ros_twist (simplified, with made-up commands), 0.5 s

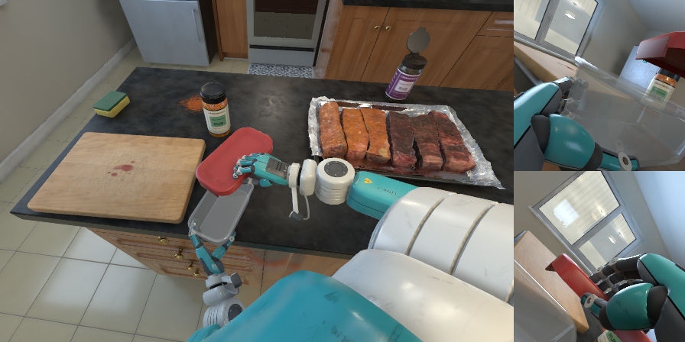R 287 -176 121, 55 43 -71, 61 38 70, 10, tips 11 28 80, 15 48 82, 2 48 83, -9 46 80, -18 45 72. L 276 -97 20, 55 -83 -4, -81 -53 -25, 63, tips 10 1 82, 13 -85 72, 3 -80 77, -8 -77 77, -16 -69 67. Head -38 53. Camera 81 -47 471, 47 -37 -80, -62 -79 0

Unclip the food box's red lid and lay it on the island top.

right_twist: {linear: {x: 0.097, y: -0.156, z: -0.030}, angular: {x: 0.06, y: 0.16, z: -0.41}}
right_gripper: {position: 0.000}
right_thumb: {thumb_x: 0.000, thumb_y: 0.000, thumb_z: 0.000}
right_index: {index_x: 0.000, index_y: 0.000, index_z: 0.000}
right_middle: {middle_x: 0.000, middle_y: 0.000, middle_z: 0.000}
right_ring: {ring_x: 0.000, ring_y: 0.000, ring_z: 0.000}
right_little: {little_x: 0.000, little_y: 0.000, little_z: 0.000}
left_twist: {linear: {x: 0.000, y: 0.000, z: 0.000}, angular: {x: 0.00, y: 0.00, z: 0.00}}
left_gripper: {position: 0.058}
left_thumb: {thumb_x: 0.000, thumb_y: 0.000, thumb_z: 0.000}
left_index: {index_x: 0.000, index_y: 0.000, index_z: 0.000}
left_middle: {middle_x: 0.000, middle_y: 0.000, middle_z: 0.000}
left_ring: {ring_x: 0.000, ring_y: 0.000, ring_z: 0.000}
left_little: {little_x: 0.000, little_y: 0.000, little_z: 0.000}
head: {pan: 0.00, tilt: 0.00}
